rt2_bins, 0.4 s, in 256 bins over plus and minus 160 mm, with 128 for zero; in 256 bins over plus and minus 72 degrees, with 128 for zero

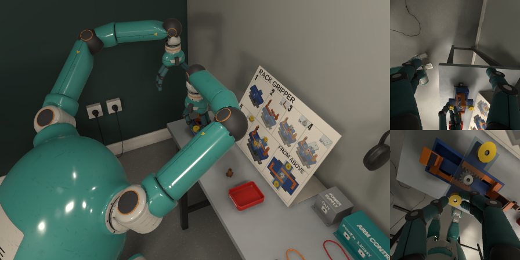R 521 -12 85, -1 0 -100, 23 -97 0, 21, tips 0 -21 145, 12 16 146, -12 18 147. L 599 196 152, 0 0 -100, 95 -32 0, 123, tips 0 71 146, 12 -70 146, -12 -70 146. Base. Camera -137 -699 946, 51 53 -68, 72 -69 0

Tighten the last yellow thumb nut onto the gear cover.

0 127 128 128 129 128 202 204 128 128 128 128 129 128 128 129 128 128 128 128 128 128 128 6 128 128 128 128 128 128 128 128 128 128 128 128
